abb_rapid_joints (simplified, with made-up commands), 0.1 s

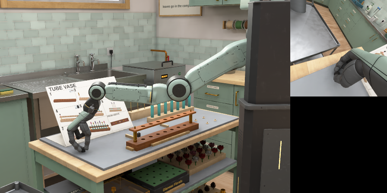R joints -89 52 43 -4 -71 10, 85 761 40, -4 -21 -98, 18 96 -21, 8, tips 19 43 148, 31 70 150, 8 71 150, -13 49 74. Torso joints 652. Base. Camera -1382 484 592, 98 0 -22, 0 -100 -1
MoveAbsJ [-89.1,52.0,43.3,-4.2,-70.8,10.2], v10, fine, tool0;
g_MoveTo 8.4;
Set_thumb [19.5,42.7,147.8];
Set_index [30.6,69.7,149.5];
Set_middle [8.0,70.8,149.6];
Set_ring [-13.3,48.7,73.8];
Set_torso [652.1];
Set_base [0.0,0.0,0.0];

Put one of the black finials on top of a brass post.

MoveAbsJ [-89.0,52.0,44.0,-4.1,-71.6,10.1], v50, fine, tool0;
g_MoveTo 0.0;
Set_thumb [20.5,56.1,143.4];
Set_index [29.5,63.9,147.5];
Set_middle [7.7,64.5,146.7];
Set_ring [-13.3,49.6,70.9];
